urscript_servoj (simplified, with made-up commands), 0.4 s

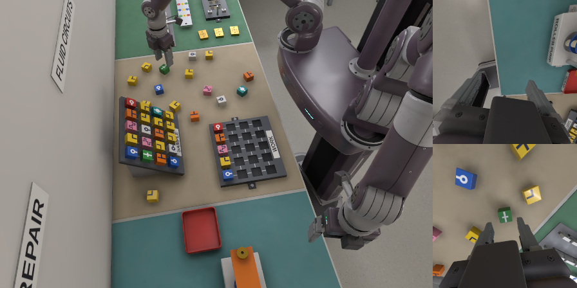R joints 32 46 21 72 1 41 -63, 470 -437 58, 0 1 -100, 51 -86 -1, 50. L joints 46 10 15 124 0 31 19, 266 400 167, -1 -1 -100, 91 -42 0, 94. Torso joints 751. Base. Camera 572 498 868, -17 -52 -84, -94 34 -2
right: servoj([0.5504, 0.7973, 0.3737, 1.2486, 0.0189, 0.7224, -1.0987])
right: rq_move(120)
left: servoj([0.8027, 0.1831, 0.2628, 2.1601, 0.0075, 0.5478, 0.3232])
left: rq_move(0)
set_torso([0.751])
set_base([0.000, 0.000, 0.0000])

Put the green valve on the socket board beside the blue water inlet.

right: servoj([0.5419, 0.8318, 0.3726, 1.2239, 0.0165, 0.7137, -1.0883])
right: rq_move(141)
left: servoj([0.8009, 0.1837, 0.2625, 2.1592, 0.0066, 0.5486, 0.3257])
